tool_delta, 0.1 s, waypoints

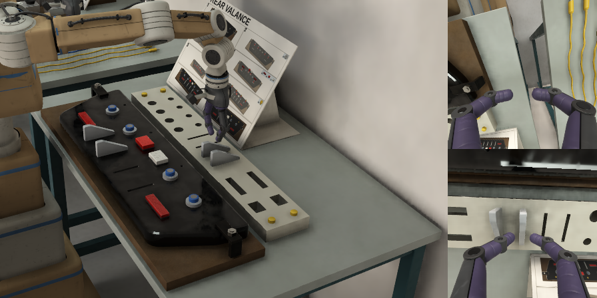R 11 955 1632, 0 100 0, -50 0 87, 23, tips 0 -20 146, 0 19 146. L -436 890 2063, 0 100 0, -34 0 94, 26, tips 0 22 130, 0 -21 130. Base. Camera 1031, 2 52 85, 100 -4 0

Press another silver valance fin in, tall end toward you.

R499500520500500500499t500500500i500499500 L500500500501500500500t500500500i500501500 B500500500
